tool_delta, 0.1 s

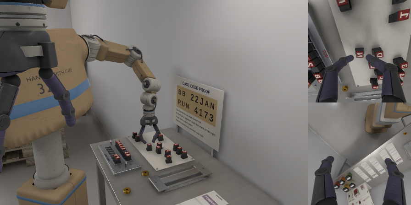R -165 149 304, 0 100 0, 28 0 96, 126, tips 0 -74 146, 0 74 147. L -25 573 1123, 0 100 0, 95 0 31, 30, tips 0 24 146, 0 -23 147. Base. Camera 630, 0 30 95, 100 0 0

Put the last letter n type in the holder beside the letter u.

R500500500500500500500i500500500 L500500505500500500501t500500500i500500500 B500500500
